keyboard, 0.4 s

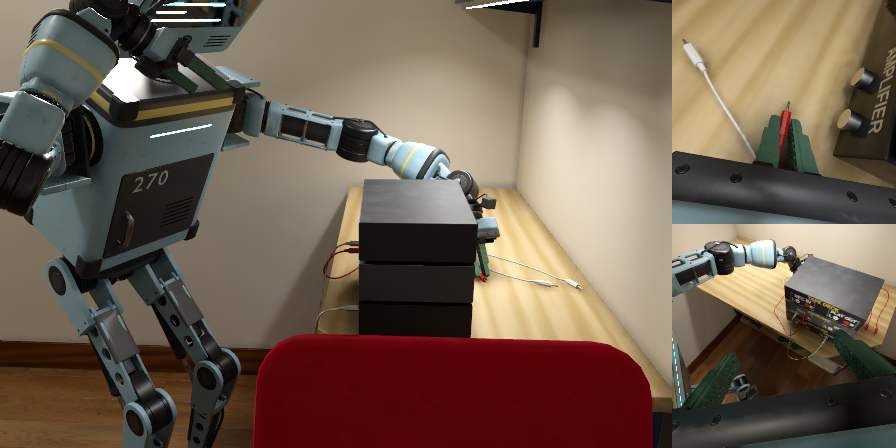R -236 104 1100, 66 63 40, 60 -12 -79, 110. L 318 535 1255, 12 76 -63, -98 0 -18, 11. Base. Camera 551, 0 32 95, 100 1 0

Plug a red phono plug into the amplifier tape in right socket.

L> r9 w2 x11
